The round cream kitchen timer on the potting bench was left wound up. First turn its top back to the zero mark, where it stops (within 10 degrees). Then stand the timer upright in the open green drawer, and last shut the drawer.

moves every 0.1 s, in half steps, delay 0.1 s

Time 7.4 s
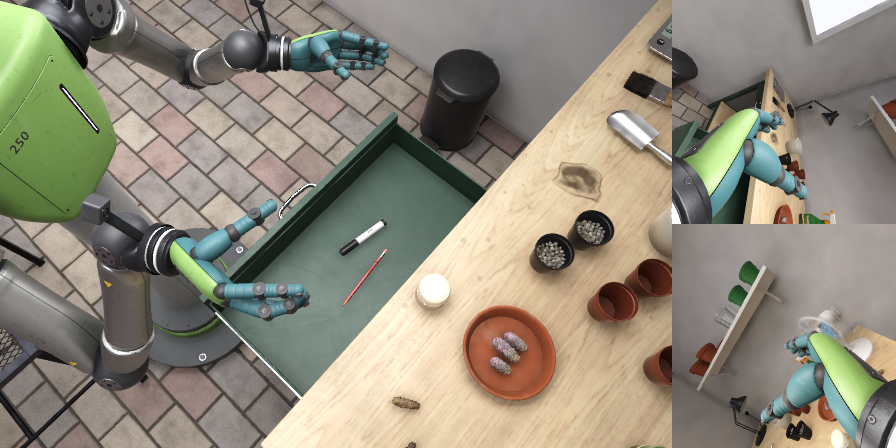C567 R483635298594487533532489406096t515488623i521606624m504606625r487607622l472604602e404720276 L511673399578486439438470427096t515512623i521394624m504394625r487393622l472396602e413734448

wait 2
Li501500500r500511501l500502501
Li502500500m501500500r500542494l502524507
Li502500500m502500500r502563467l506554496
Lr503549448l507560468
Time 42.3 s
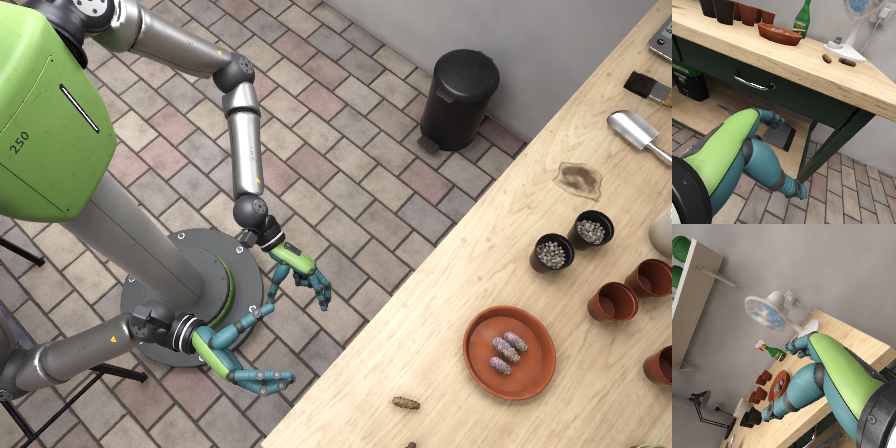C567 R475697281595491530530500405096t515490623i521601626m504603625r487604622l472603603e347736273 L476762313494565424400501509096t515512623i524394624m506394625r490460566l479461559e441723435

hold
hold
hold
hold
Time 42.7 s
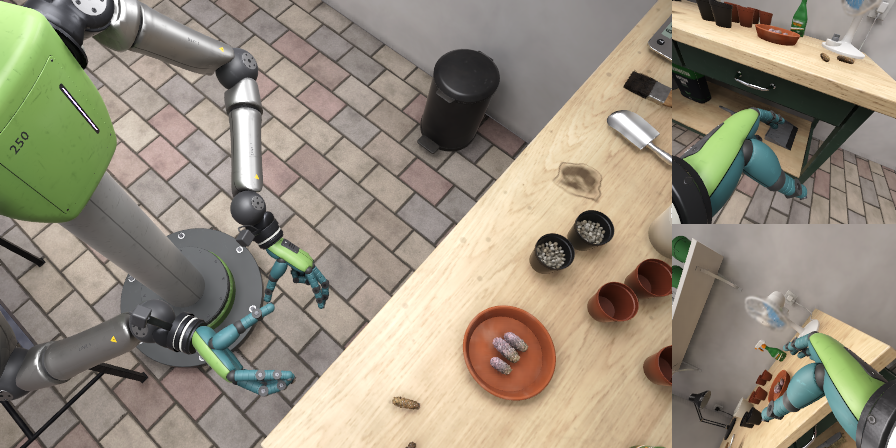C567 R475697281595491530530500405096t515490623i521601626m504603625r487604622l472603603e347736273 L475761313493567426400501510096t515512623i524394624m506394625r490460566l479461559e443721436

hold
hold
hold
hold
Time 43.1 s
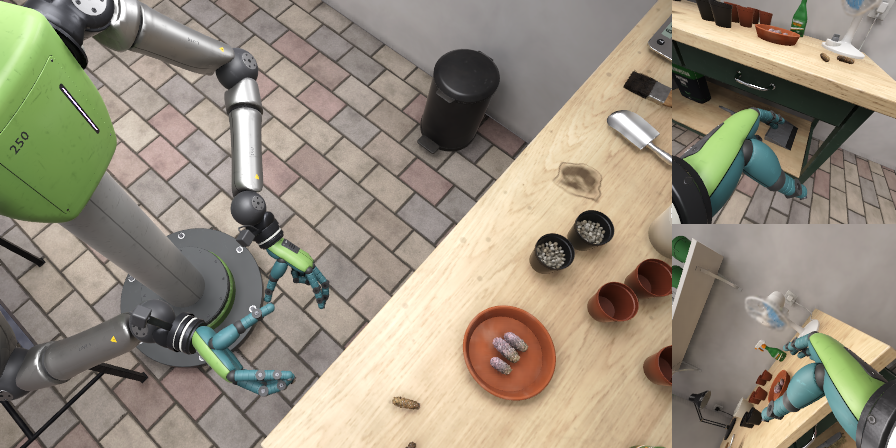C567 R475697281595491530530500405096t515490623i521601626m504603625r487604622l472603603e347736273 L475761313493567426400501510096t515512623i524394624m506394625r490460566l479461559e443721436

hold
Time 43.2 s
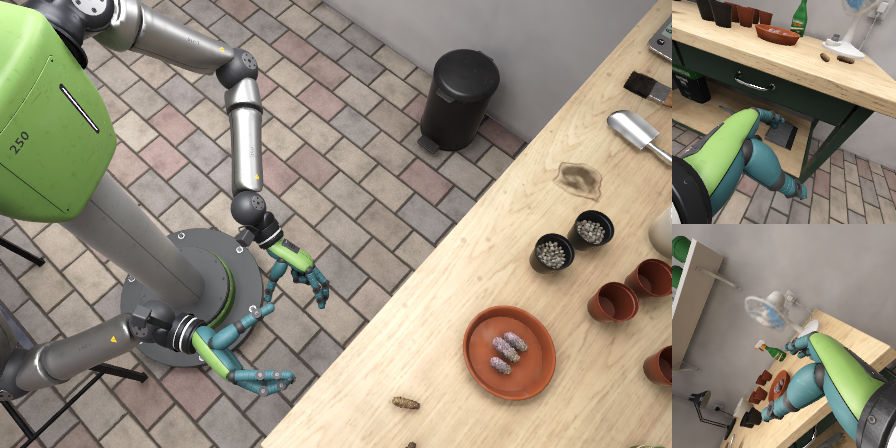C567 R475697281595491530530500405096t515490623i521601626m504603625r487604622l472603603e347736273 L475761313493567426400501510096t515512623i524394624m506394625r490460566l479461559e443721436

hold
hold
hold
hold
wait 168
done
